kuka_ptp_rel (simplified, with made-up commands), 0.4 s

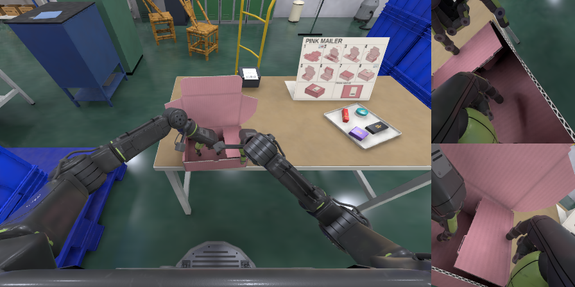R joints 26 22 -43 119 1 -93 49, 465 -102 879, 13 0 -99, 99 -5 13, 58, tips 15 -1 124, 13 101 124, 6 44 74, -10 40 66, -22 39 60. L joints 54 24 -65 77 82 -63 -47, 491 26 817, 1 0 -100, -7 100 0, 41, tips 14 -8 124, 14 -86 125, 6 -44 72, -10 -41 64, -21 -39 58. Torso joints 432. Base. Head 0 52. Camera 92 -2 1394, 62 0 -79, 0 -100 0

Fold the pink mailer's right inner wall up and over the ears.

R: PTP_REL {A1 7.37, A2 -6.78, A3 -4.32, A4 -9.79, A5 0.28, A6 -12.63, A7 -4.55}
R: GRIP(42.5)
R: SET_index({index_x 1.1, index_y -5.5, index_z 0.2})
L: PTP_REL {A1 0.05, A2 -0.12, A3 0.01, A4 -0.26, A5 0.07, A6 -0.04, A7 -0.14}
L: GRIP(44.1)
